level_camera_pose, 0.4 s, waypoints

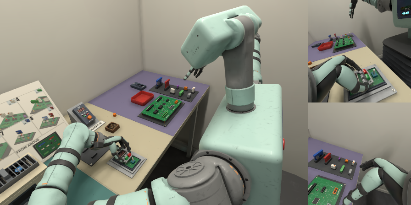R 181 359 796, -40 89 22, 68 13 72, 81, tips 13 -10 103, 18 89 104, 3 90 105. L -123 530 441, 49 83 -26, -45 -2 -89, 22, tips 12 -15 104, 13 -63 105, 5 -38 52. Base. Camera 564, -1 54 84, 100 2 0
R545590449460589522568513572081t500500500i500500500m500500500 L469632360549583474455498411022t500500500i500500500m500500500 B500500500

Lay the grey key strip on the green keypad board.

L469632360549583474455498411029t501506500i500495500m500500502
